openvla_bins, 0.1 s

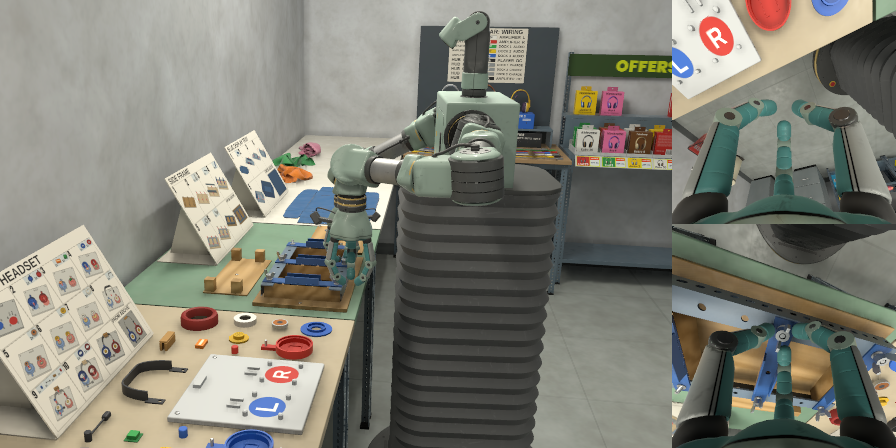R 22 93 1882, -1 96 29, -36 26 -89, 24, tips 0 -21 147, 17 9 146, -17 10 146. L 31 112 1411, -1 96 29, 6 -29 96, 21, tips 0 19 146, 16 -9 147, -16 -9 147. Base. Camera 702, 1 -96 -29

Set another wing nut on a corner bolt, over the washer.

129 120 132 128 126 127 53 128 128 128 128 128 128 128 128 128 128 128 128 128 128 128 38 128 128 128 128 128 128 128 128 128 128 128 128
